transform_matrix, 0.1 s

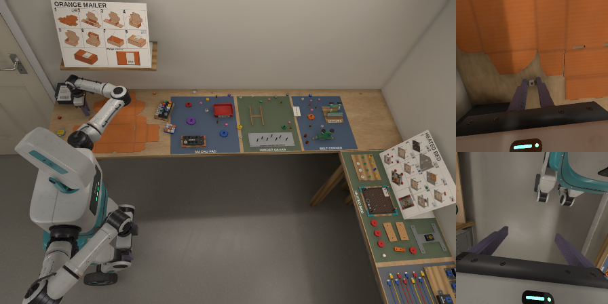R 303 -217 1064, 0 0 -100, 0 100 0, 128. L -53 642 812, 0 0 -100, 6 -100 0, 25. Base. Camera 540 -582 2394, 13 50 -86, 99 -8 10
right matrix: -1.000 0.002 0.002 0.303 0.002 1.000 0.002 -0.217 -0.002 0.002 -1.000 1.064; gripper: 0.128
left matrix: 0.998 0.062 0.004 -0.053 0.062 -0.998 0.002 0.642 0.005 -0.002 -1.000 0.812; gripper: 0.025
base: 0.000 0.000 0.000

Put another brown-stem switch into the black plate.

left matrix: 0.998 0.061 0.006 -0.053 0.061 -0.998 0.001 0.642 0.006 -0.001 -1.000 0.812
